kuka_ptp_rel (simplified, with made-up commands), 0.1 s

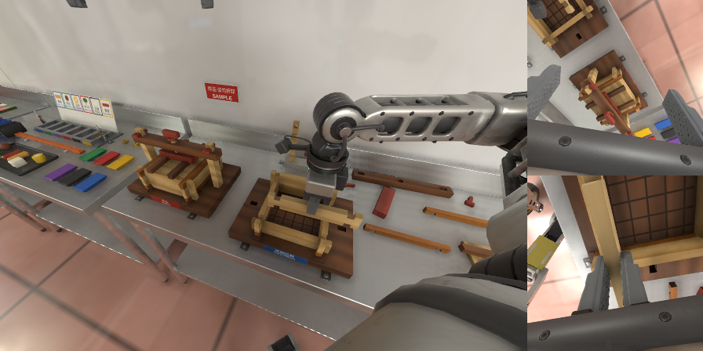R joints 95 71 -94 136 -88 90 18, 307 -248 161, 0 -1 -100, 72 -69 0, 13. L joints 152 -14 -136 42 -11 107 -139, 402 -38 504, 0 0 -100, 0 100 0, 110. Torso joints 409. Base. Head -25 42. Camera 116 -36 489, 67 -32 -67, -42 -91 0

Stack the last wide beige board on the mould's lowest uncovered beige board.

R: PTP_REL {A1 -1.86, A2 -1.62, A3 -0.48, A4 -0.05, A5 -2.31, A6 -1.43, A7 2.09}
R: GRIP(0.3)
L: PTP_REL {A1 0.00, A2 -0.15, A3 0.03, A4 -0.33, A5 0.02, A6 0.24, A7 0.05}
SET_torso({t1 -0.8})
